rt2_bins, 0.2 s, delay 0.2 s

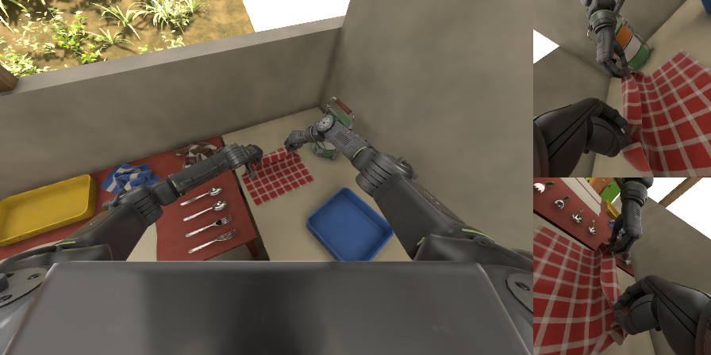R 632 -114 913, 19 9 -98, 17 98 12, 0, tips 14 39 101, 19 50 105, 5 48 104, -9 36 47, -18 35 43. L 565 49 913, 20 9 -98, -75 65 -9, 0, tips 14 -37 102, 20 -49 105, 5 -48 104, -9 -36 47, -18 -35 43. Base. Head 0 60. Camera 122 0 1542, 50 0 -87, 0 -100 0

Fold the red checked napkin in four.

0 118 123 126 125 131 134 255 128 128 128 128 128 128 128 128 128 128 128 128 128 128 128 118 123 126 127 133 124 255 128 128 128 128 128 128 128 128 128 128 128 128 128 128 128 128 128 128 128 128
